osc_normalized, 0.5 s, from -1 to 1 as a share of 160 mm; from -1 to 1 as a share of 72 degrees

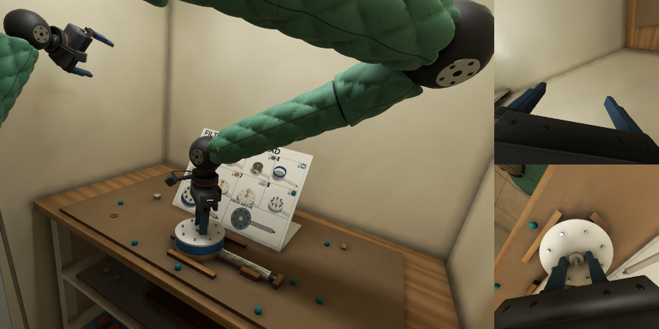R 406 -427 78, 0 0 -100, 92 38 0, 36. L 665 -44 473, 93 -31 -22, 0 58 -82, 110. Base. Camera -244 -488 486, 95 -6 -32, -2 -99 12

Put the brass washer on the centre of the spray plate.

[0.037, 0.340, 0.162, 0.000, 0.000, 0.000, 0.30, -0.004, -0.003, 0.002, 0.000, 0.000, 0.000, -1.00, 0.000, 0.000, 0.000]
